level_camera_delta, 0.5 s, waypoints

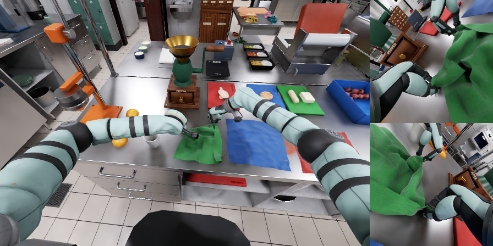R 140 548 467, 0 100 0, -93 0 36, 0, tips 12 31 105, 16 42 105, 4 42 106. L -13 548 406, 0 100 -1, -19 -1 -98, 0, tips 12 -32 105, 18 -43 106, 3 -38 105. Base. Head 6 46. Camera 1423, -1 77 64, 100 1 0

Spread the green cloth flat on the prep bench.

R503479498500507500500t502520492i500488495m500492496 L495479502500499500500t502479492i499511495m502506497 B500500500 E501500
